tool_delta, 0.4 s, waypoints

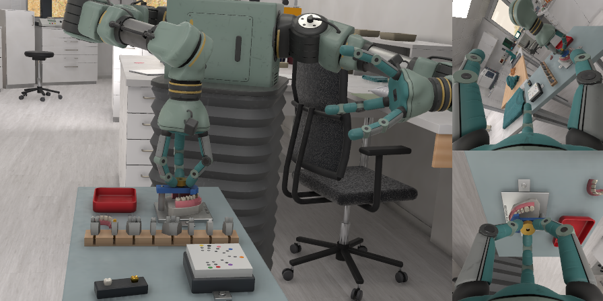R -65 311 1100, 0 100 0, -95 0 32, 19, tips 0 -17 146, 15 9 146, -15 8 145. L 212 139 1053, -99 8 -11, -7 40 91, 142, tips 0 82 147, 71 -41 147, -71 -41 147. Base. Camera 381, 1 22 97, 100 -6 0

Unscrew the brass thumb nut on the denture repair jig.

R500501499500500387485t500516492i479486487m522492487 L500500500500500500500 B500500500
